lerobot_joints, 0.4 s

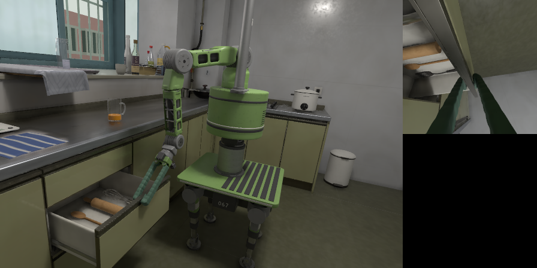R joints -63 92 95 -20 -55 -4, 272 604 167, 6 75 -66, -100 7 -1, 20. Torso joints 28. Camera -271 1359 739, 35 -90 -27, -92 -38 8
{"j1.pos": -63.5, "j2.pos": 92.0, "j3.pos": 94.8, "j4.pos": -19.9, "j5.pos": -55.1, "j6.pos": -4.2, "grip.pos": 14, "t1.pos": 28.0}

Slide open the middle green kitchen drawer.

{"j1.pos": -74.3, "j2.pos": 91.4, "j3.pos": 99.1, "j4.pos": -9.7, "j5.pos": -57.8, "j6.pos": -4.5, "grip.pos": 0, "t1.pos": 28.1}
